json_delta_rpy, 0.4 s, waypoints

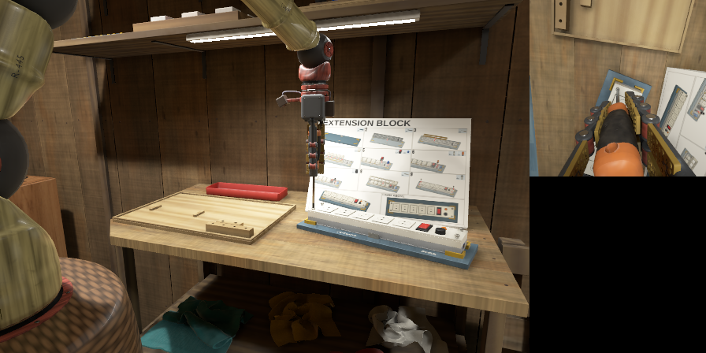R 699 -51 958, 0 0 -100, 90 43 0, 27. Base. Camera -48 -530 1130, 74 64 -21, 65 -76 -2

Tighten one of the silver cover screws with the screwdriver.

{"arm": {"position": {"x": -2.2, "y": 0.2, "z": -2.8}, "rotation": {"roll": 0.0, "pitch": -0.3, "yaw": -54.1}, "grip": 0.00}}
